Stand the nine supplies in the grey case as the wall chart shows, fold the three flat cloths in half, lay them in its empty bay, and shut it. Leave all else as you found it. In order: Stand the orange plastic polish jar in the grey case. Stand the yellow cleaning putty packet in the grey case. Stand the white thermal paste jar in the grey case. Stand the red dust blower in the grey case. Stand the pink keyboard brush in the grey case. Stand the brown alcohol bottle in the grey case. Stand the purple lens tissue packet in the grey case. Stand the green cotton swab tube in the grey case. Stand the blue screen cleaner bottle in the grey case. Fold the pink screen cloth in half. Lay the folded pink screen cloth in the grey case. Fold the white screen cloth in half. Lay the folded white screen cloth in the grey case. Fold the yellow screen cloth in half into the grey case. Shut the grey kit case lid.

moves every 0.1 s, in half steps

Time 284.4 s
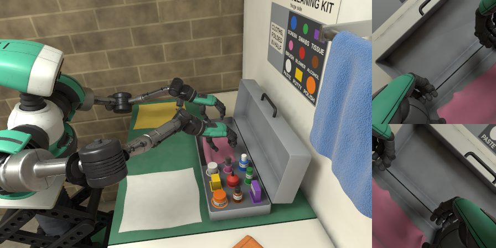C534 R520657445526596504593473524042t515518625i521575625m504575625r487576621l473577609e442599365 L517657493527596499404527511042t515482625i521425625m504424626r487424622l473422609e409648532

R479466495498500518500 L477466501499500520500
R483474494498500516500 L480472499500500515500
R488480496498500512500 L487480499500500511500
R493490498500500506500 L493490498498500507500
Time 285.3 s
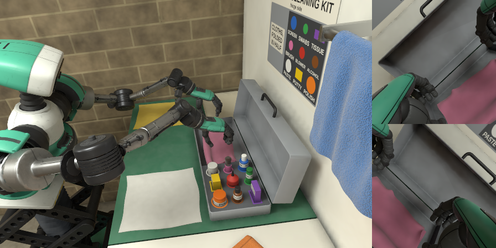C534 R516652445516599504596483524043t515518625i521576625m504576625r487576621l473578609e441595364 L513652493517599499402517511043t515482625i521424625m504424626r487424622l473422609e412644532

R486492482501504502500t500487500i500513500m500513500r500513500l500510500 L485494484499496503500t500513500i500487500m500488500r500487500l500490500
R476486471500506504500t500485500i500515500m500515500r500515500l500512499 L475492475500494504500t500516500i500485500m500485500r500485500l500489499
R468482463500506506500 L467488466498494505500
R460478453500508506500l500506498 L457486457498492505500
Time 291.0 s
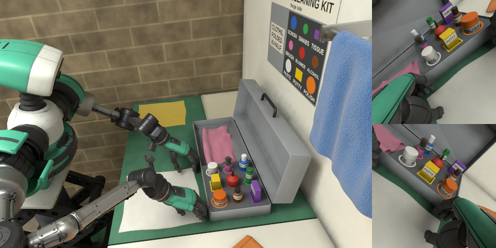C534 R483673383497600503599502512039t519539625i521593625m504593625r487594622l472595607e406605314 L479673434496600496400496498039t519461625i521407625m504407626r487407622l472405607e418656505

R501512502501500502500 L500510500
R500510500e503494503 L502508499
L502506499
R500500500
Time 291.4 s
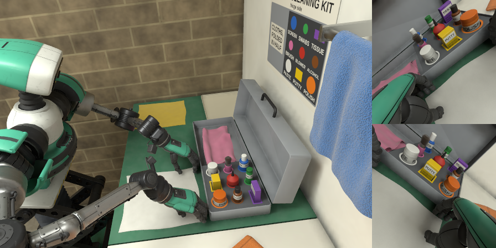C534 R483675383497600504599503512039t519539625i521593625m504593625r487594622l472595607e406604315 L479675434497600496400497498039t519461625i521407625m504407626r487407622l472405607e418656505

hold
hold
hold
R498502501 L498500501
R498504501 L498504501
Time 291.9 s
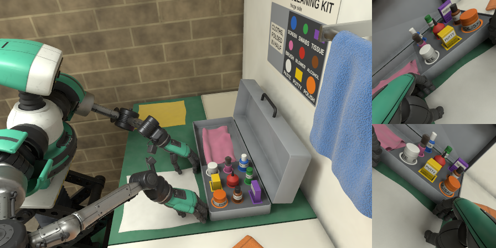C534 R483675383497600503599503512040t519539625i521593625m504593625r487594622l472595607e407605315 L479675434497600496400497498039t519461625i521407625m504407626r487407622l472405607e417656506

R498508501 L500508500
R500510500 L500510500
R500512500 L500510500
L500510500
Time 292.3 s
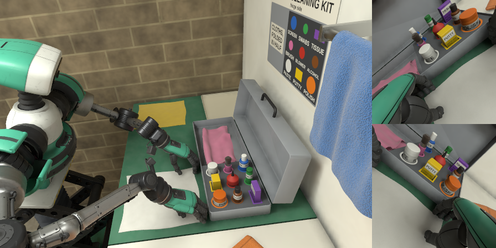C534 R483676383498600503599502512039t519539625i521593625m504593625r487594622l472595607e407605315 L479676434498600496400498498039t519461625i521407625m504407625r487407622l472405607e417656506

L500510500
hold
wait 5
Li500509500m500511500r500510500l498502501
Li501514501r499514500l496508503
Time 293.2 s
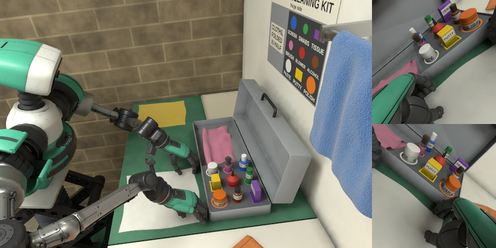C534 R483676383498600503599502512039t519539625i521593625m504593625r487594622l472595607e407605315 L479676434498600496400498498036t519461625i521412626m504408625r487413622l471407608e417657506

Li503510501m500511500r497513500l497513504
L500510500i502513500m500508500r499514498l498513503
Li501513499m500505500r500513498l499513502
Li500513499m500505500r501512498l500513501
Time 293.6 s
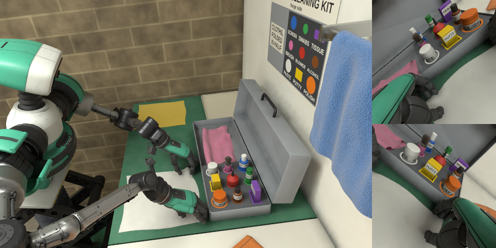C534 R483676383498600503599502512039t519539625i521593625m504593625r487594622l472595607e407605315 L479676434498600496400498498026t519462625i523422626m504419625r486431620l468424612e417657506

Li499512499r501510498l501513500
Li499511499m500505500r501510498l503512499
Li499511499m500506499r501509498l504511499
Li499511499m500506499r501509498l504509498
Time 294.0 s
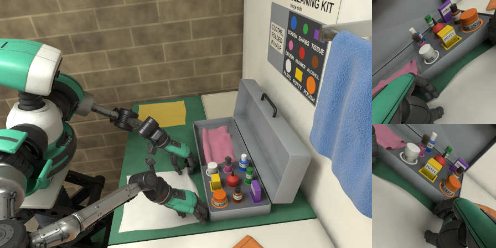C534 R483676383498600503599502512039t519539625i521593625m504593625r487594622l472595607e407605315 L479676434498600496400498498021t519462625i523428626m504425624r487443618l471440611e417657506

Li499511498m500504499r502509498
Li499512498r502509497l501503498
Li499512498r501507498l501503498
Ri500487501m500489501r500486500l497498501 Li499510498l501503498
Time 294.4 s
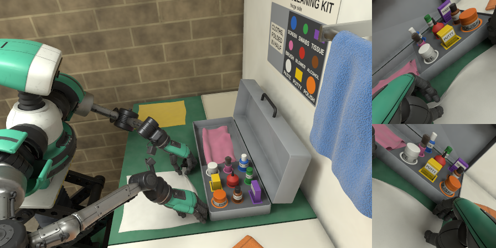C534 R483676383498600503599502512039t519539625i521593626m504593625r487593622l472595607e407605315 L479676433497600496400497498012t519460625i522440624m504427624r489454615l474446608e417657506

Ri501487501r498488501l497488504 Li499510497l502504498
Ri502486500r497486499l497487504 Li499510497l502504498
Ri502486499r499486498l498487503 Li499510497l502503498
Ri501487499m500492500r500487498l499487502 Li499510497l501502498
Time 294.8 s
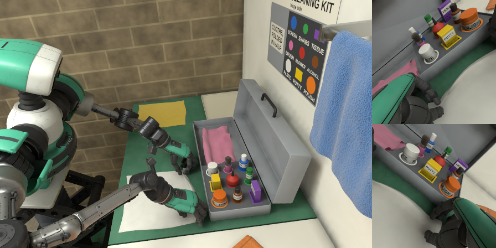C534 R484676383499600503599501512028t519539625i523576626m504589625r485572620l468580612e407605315 L479676434497600496400497498010t519462625i522445623m504427624r489455615l476450606e417657506

Ri500488499r501489499l500487501 Li499510496
Ri499490499r501490499l501487500 Ll500501499
R493512498500500504500i499490499r501490498l503488499
Ri499490498r502490498l503490499
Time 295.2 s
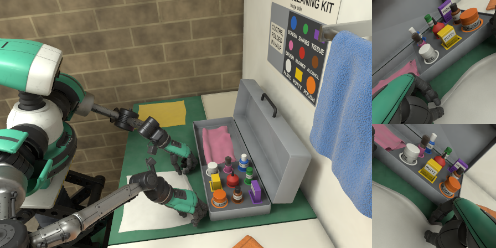C534 R484676383499600503599501512023t519539625i522566625m504587625r487559619l470562612e407605315 L480676434497600496400497498010t519462625i522446623m504427624r489455615l476452604e417657506

Ri499489498r502491497l503493498
Ri499490498r501491497
Ri499491498r501491497l501497499
R496510500t500499500i499490497l502496498
